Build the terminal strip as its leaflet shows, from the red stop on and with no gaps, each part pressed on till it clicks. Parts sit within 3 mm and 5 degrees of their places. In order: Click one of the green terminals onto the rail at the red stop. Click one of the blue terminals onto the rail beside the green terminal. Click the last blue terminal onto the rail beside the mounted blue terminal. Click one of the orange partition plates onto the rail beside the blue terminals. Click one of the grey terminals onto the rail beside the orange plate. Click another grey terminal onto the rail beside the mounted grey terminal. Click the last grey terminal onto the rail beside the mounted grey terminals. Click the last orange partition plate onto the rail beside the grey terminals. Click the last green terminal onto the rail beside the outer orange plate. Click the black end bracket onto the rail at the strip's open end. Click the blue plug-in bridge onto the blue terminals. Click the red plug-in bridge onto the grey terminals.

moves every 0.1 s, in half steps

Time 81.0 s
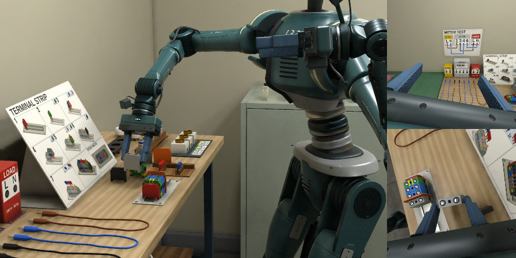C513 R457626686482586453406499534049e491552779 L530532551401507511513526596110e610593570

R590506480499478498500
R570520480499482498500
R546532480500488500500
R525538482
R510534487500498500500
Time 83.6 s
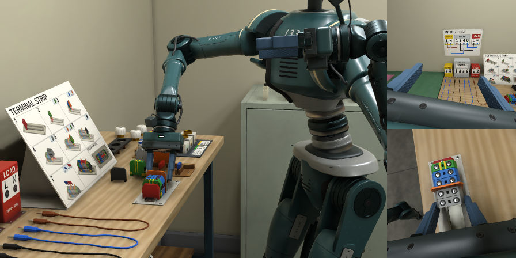C513 R472637679489587451402499520049e489559774 L530532550401507511513525596110e610593570

hold
hold
hold
R500500500500500500500
hold
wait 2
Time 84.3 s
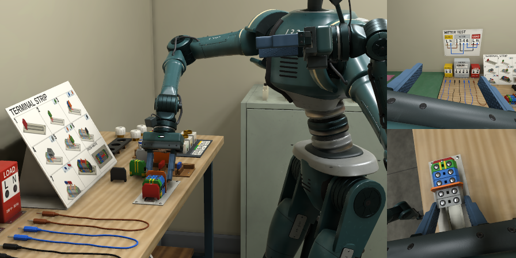C513 R472637679489587451402499520049e489559774 L530531551401507511513526596110e610592570

R500500500500500500510
R500500500500500500508
hold
hold
R500498500
R500480504504500498500
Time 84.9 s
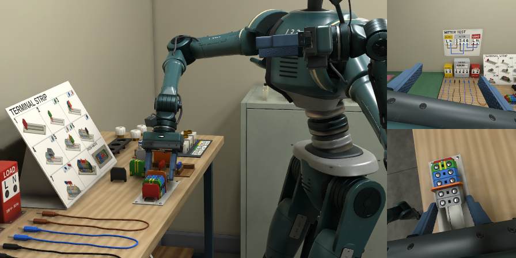C513 R472636679490587451402500520057e489559774 L530531551401507511513526596110e610592570

R499458512505500498509
R493440529502496499500
R489438553498490501500
R480456577496486500500
R474478590495482498500
